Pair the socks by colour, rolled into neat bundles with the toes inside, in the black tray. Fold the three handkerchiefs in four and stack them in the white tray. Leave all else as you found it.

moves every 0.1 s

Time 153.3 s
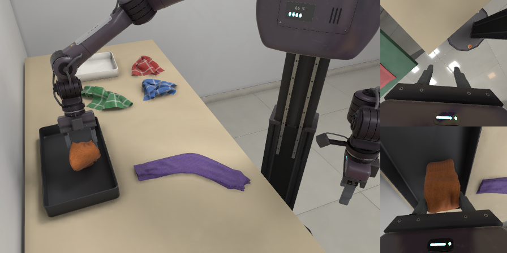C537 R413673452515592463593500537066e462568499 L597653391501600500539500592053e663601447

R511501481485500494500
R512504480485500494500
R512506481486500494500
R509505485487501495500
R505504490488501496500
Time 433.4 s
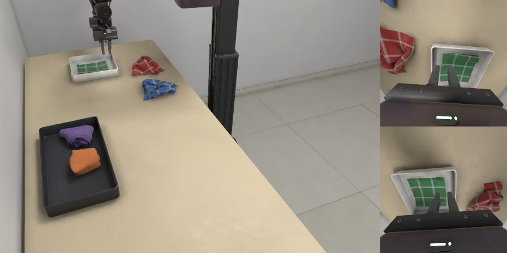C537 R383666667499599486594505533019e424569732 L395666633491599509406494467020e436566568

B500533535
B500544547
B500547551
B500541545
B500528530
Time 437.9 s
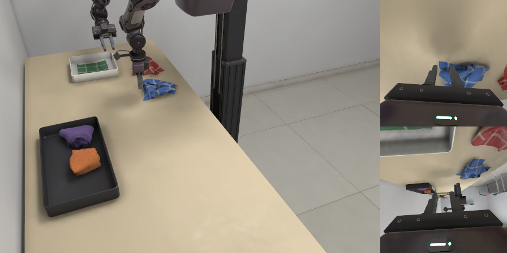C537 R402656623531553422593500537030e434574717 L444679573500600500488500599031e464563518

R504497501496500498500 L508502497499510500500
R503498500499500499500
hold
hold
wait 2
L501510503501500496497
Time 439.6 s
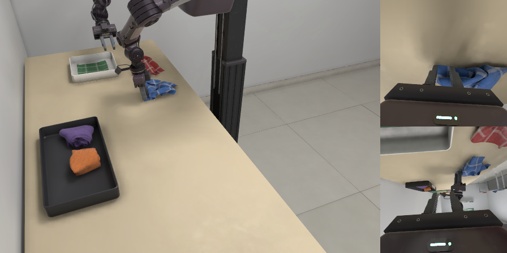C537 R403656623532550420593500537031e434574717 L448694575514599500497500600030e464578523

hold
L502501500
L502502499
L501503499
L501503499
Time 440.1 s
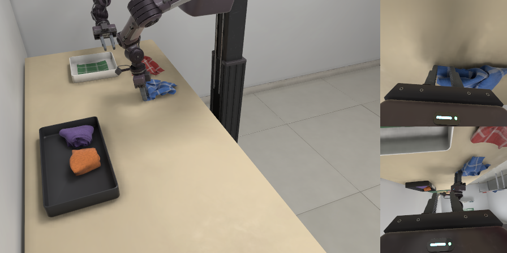C537 R403656623532550420593500537031e434574717 L448695575514599500497500600030e464579523

L501501500
hold
hold
L501501499500500500494
L501501500
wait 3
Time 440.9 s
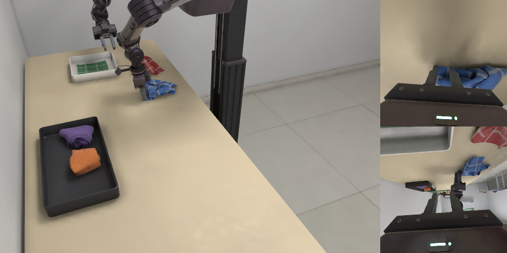C537 R403656623532550420593500537031e434574717 L448695575514599500497500600024e463579524

hold
L502501499500500500494
hold
hold
hold
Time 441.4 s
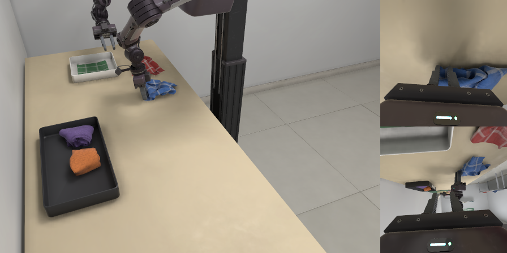C537 R403656623532550420593500537031e434574717 L448695575514599500497500600018e463579523

L501501499500500500496
hold
hold
hold
L501501499500500500495
hold
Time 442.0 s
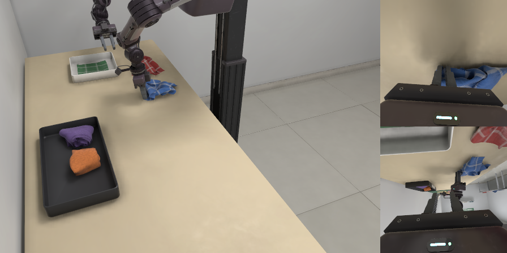C537 R403656623532550420593500537031e434574717 L448695575514599501497500600009e463579524

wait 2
L502501499499500500497
hold
L501501499500500500505
hold
L502501499500499500497
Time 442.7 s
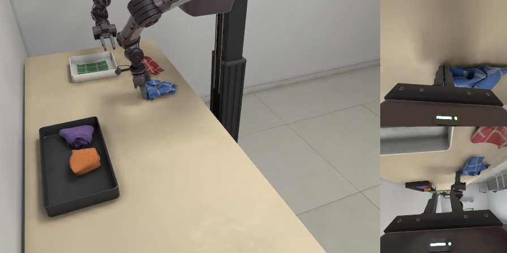C537 R403656623532550420593500537031e434574717 L448695575514599500497500600003e463579524

hold
hold
L501501499500500500497
hold
hold
hold
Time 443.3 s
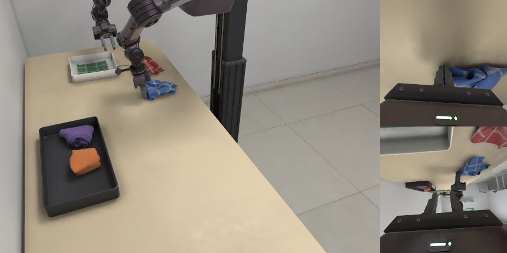C537 R403656623532550420593500537031e434574717 L448695575514599500497500600002e463579524

hold
L501501499500500501504
hold
L501501499500500500500
hold
hold
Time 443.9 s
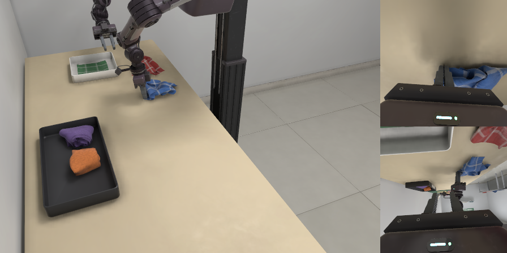C537 R403656623532550420593500537031e434574717 L448695575514599500497500600002e463579524

L498495499
L496489498
L494486498
L495486498
L498491499
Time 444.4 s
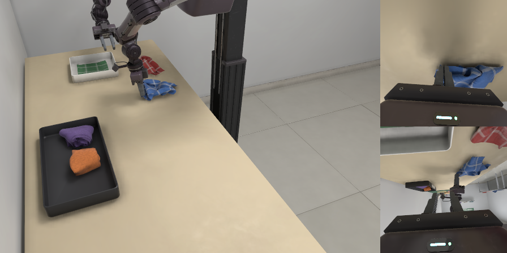C537 R403656623532550420593500537031e434574717 L445690575514599500497500600002e463576523

hold
hold
hold
hold
L494487495500495500500
L486475490500490500500
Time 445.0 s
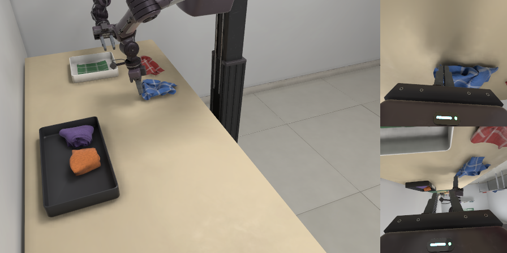C537 R403656623532550420593500537031e434574717 L442686573514599501491501600002e463574522

L484471489500489500500
L486472490500489500500
L488471491500489500500
L491471492500488500500
R502499499499500500500 L493472493500486500500
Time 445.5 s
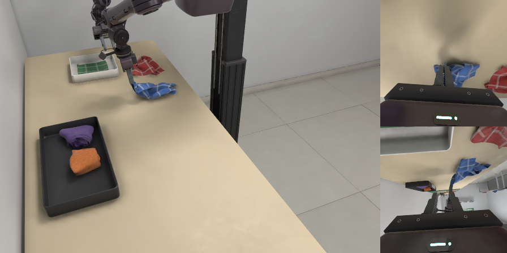C537 R403656623532550419593500537031e434574717 L435670568513599504469500595002e466566515

R502499498498500499500 L495472495500485500500
R502499497497500499500 L495472496500484500500
R502499496497500499500e499503497 L495472496500483500500e505485493
R503499495497500499500e499505497 L497472496500483500500e503478495
R503499495497500499500 L497471496500483500500e505480494
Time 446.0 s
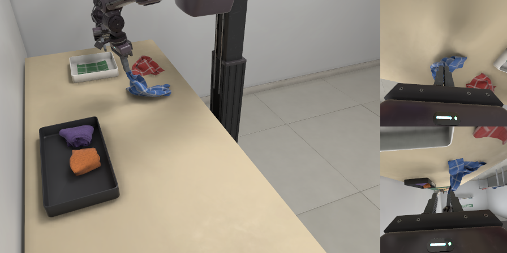C537 R403656621533544417593500537031e434576717 L432654566511599508441500581002e469558511

R504499494498500499500 L497472496500483500500e505481496
R504499493498500499500 L498472496500483500500e506477496
R505499492497500499500 L498472496500483500500e507480495
R505499493497500499500 L498472496500483500500e507486495
R504500493497500499500 L498472496500484500500e507482497
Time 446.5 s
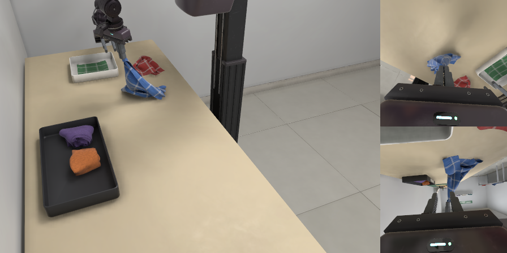C537 R405656617534539415593500537031e434578715 L430639564508599511418500557002e474547507

R504500492497500499500 L498471496500484500500e508481497
R504500492497500499500 L498470495500483500500e509482497
R504499491497500499500 L498469494500482500500e510478498
R505500489497500499500 L498468493500482500500e511479498
R506501489497501499500 L499468492500482500500e512479499
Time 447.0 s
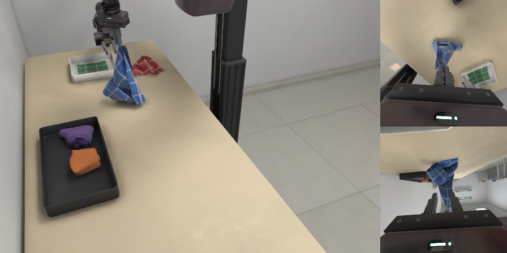C537 R407656612535533413593500537031e433581714 L428622561503599513404500527002e480535505

R506501488496501499500 L499468492500482500500e512480500
R507500488496500499500 L498468492500482500500e512479501
R506500488497500499500 L499469493500482500500e512479502
R505501488497500499500 L500471494500482500500e511483502
R505501489497500499500 L500474495500482500500e510486502
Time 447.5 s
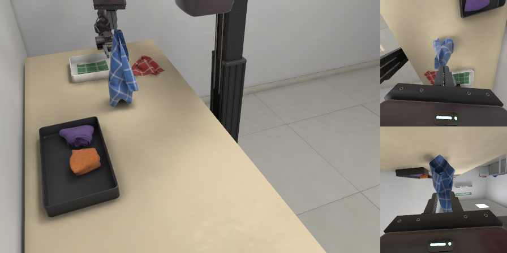C537 R409657606536526410593500537031e432585711 L427605558499599513400500492002e487524505

R505500491497500499500 L500477496501483500500e509486504
R505499492497500499500 L501479498501488500500e507487504
R504499493498500499500 L501481499500492500500e505487506
R503499494498500499500 L501482500500494500500e504486508
R504500494498500499500 L501484500500495500500e504489507
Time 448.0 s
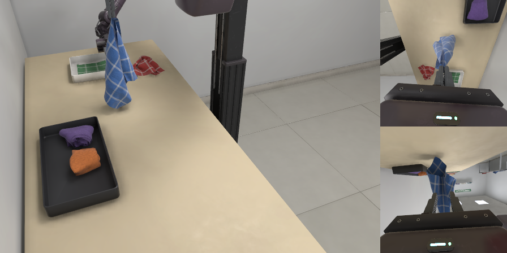C537 R411657602536521409593500537031e432588709 L426594557496599513404500473002e493516507

R504500494498500499500 L502485500500495500500
R503499495498500500500 L502486500500494500500
R503499495498500500500 L502488499500494500500
R503499496498500499500 L502491499500495500500e502493504
L501494500500497500500
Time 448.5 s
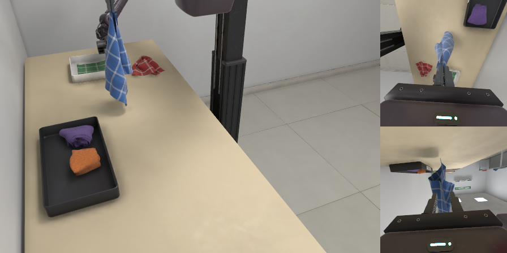C537 R412657600537517409593500537031e432590707 L426588557495599513407500463002e495513509

hold
hold
hold
hold
hold
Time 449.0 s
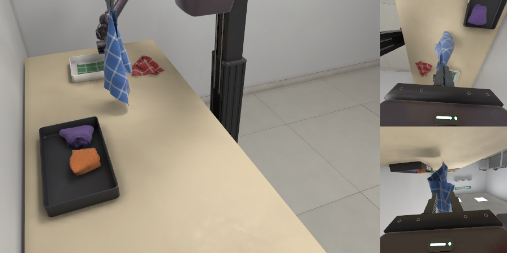C537 R412657600537517409593500537031e432590707 L426588557495599513407500463002e495512509

L503500499
hold
hold
L501499499
hold
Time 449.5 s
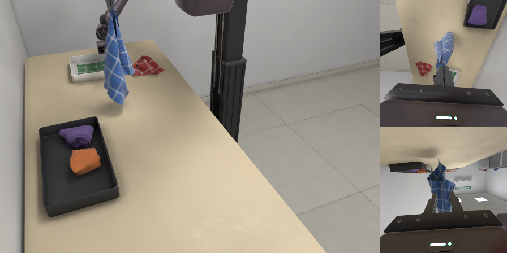C537 R412657600537517409593500537031e432590707 L426588557495599513407500463002e495512509

hold
hold
hold
hold
hold
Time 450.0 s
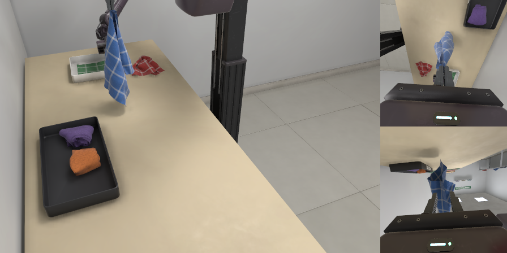C537 R412657600537517409593500537031e432590707 L426588557495599513407500463002e495512509

hold
hold
hold
hold
hold
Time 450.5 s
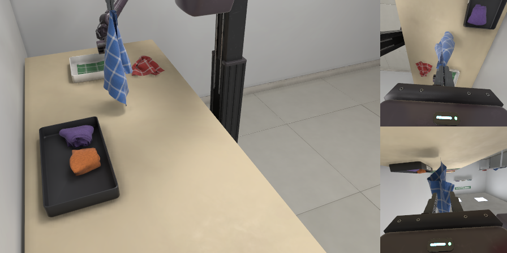C537 R412657600537517409593500537031e432590707 L426588557495599513407500463002e495512509

hold
hold
hold
hold
hold
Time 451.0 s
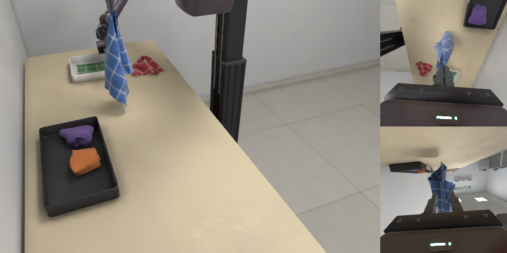C537 R412657600537517409593500537031e432590707 L426588557495599513407500463002e495512509

hold
hold
hold
hold
hold
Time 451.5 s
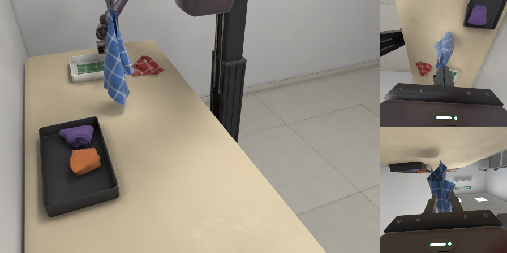C537 R412657600537517409593500537031e432590707 L426588557495599513407500463002e495512509

hold
hold
hold
hold
hold
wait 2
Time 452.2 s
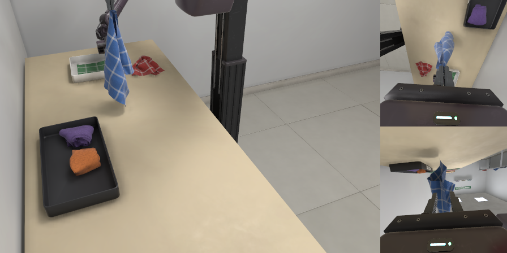C537 R412657600537517409593500537031e432590707 L426588557495599513407500463002e495512509

hold
hold
hold
hold
hold
hold
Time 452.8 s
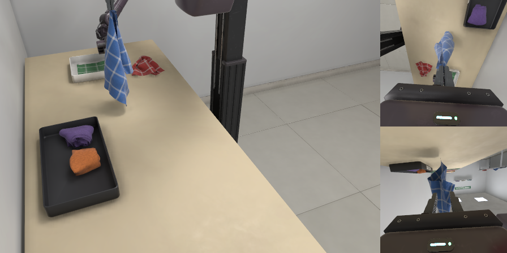C537 R412657600537517409593500537031e432590707 L426588557495599513407500463002e495512509

R503497499500502500500
R512488500498508500500
R522477501496514500500
R526471500495516501500
R526470498495517501500
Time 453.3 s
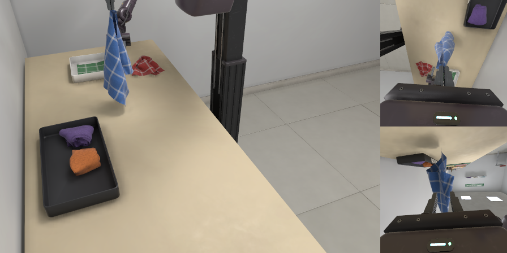C537 R421647600517512402598502517031e442587718 L427588557495599513407500463002e495512509

R523471494495517500500
R520472491495517499500
R518473489495517499500
R516474488495517500500
R513474486495517500500
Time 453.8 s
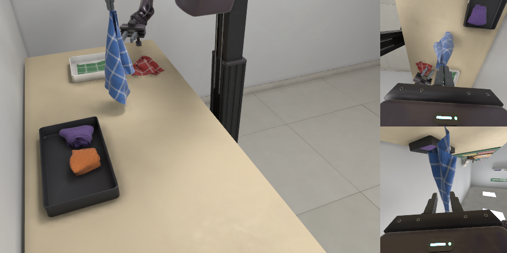C537 R430634595487504401599501487031e450584725 L426588557495599513407500463002e495512509

R511474484495517500497
R509475481497517500500e502525489
R507476478499517500495
R507476475500517501500
R508479475500516500500
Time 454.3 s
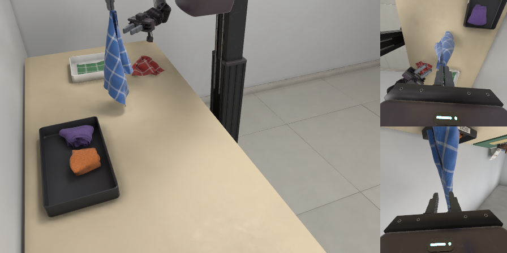C537 R434619583453500412588500453026e453600718 L426588557495599513407500463002e495513509

R506487484500509500500e502529476
R504495495500503500500e488505487
Re483495493
Re483494494
R501498498500501500500e485499490
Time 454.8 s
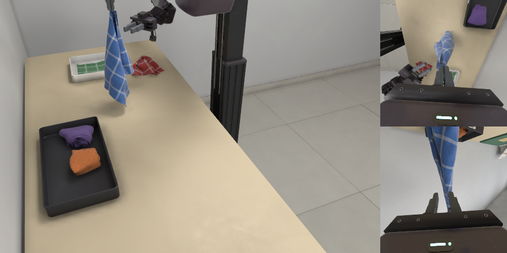C537 R435617580448500414586500448026e449606710 L426588557495599513407500463002e495512509

R505490486500507501500e495522470
R509483476500512500500e504541449
R508488482500509500500e505530460
R504496494e501510484
R501499501500501500500e499501497
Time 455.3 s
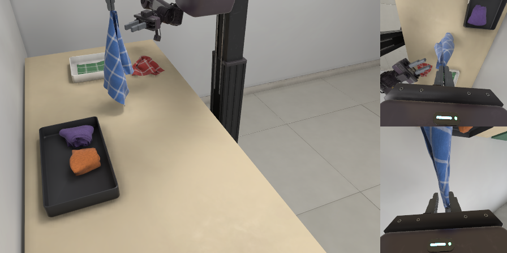C537 R437612573438500421579500438026e449618694 L427588556495599513407500463002e495513509

hold
R501499502
hold
hold
hold
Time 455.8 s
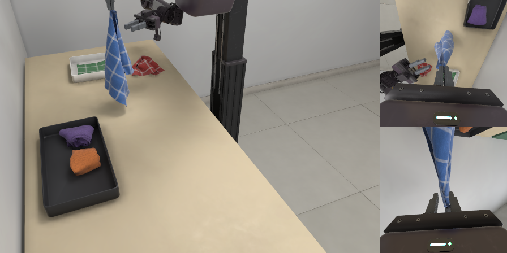C537 R437612573438500422578500438026e449618694 L426588557495599513407500463002e495512509

hold
hold
hold
hold
hold
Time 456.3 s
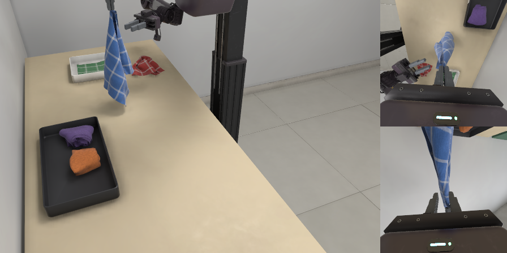C537 R437612573438500422578500438026e449618694 L426588557495599513407500463002e495512509

hold
hold
hold
hold
hold
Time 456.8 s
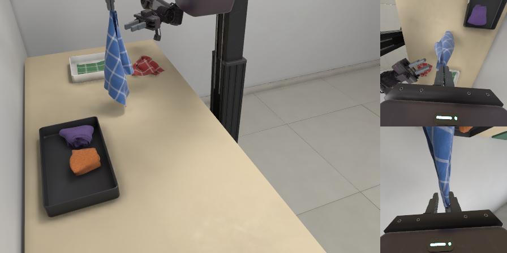C537 R437612573438500422578500438026e449618694 L426588557495599513407500463002e495512509

hold
hold
hold
hold
hold
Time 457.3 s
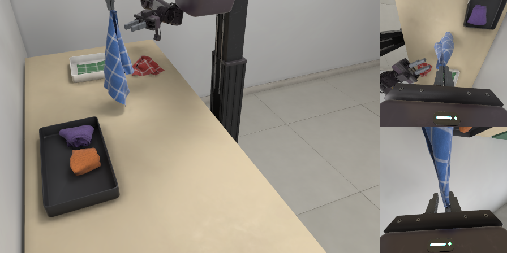C537 R437612573438500422578500438026e449618694 L426588557495599513407500463002e495512509

hold
hold
hold
hold
hold
hold
